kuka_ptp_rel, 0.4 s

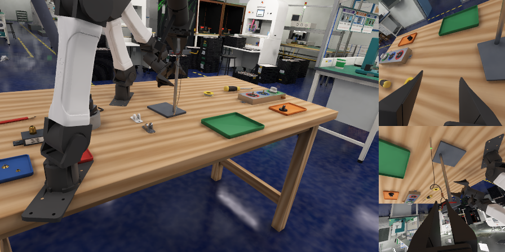R joints 54 13 67 60 74 -17, 287 69 248, 14 65 -74, -97 23 2, 18. L joints -53 -19 153 30 32 68, 297 339 100, 77 -39 -51, -64 -51 -57, 75. Camera 284 -741 353, 7 91 -41, 100 -4 9

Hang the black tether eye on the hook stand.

R: PTP_REL {A1 -2.65, A2 -6.60, A3 5.23, A4 1.69, A5 -1.29, A6 -2.19}
R: GRIP(64.4)
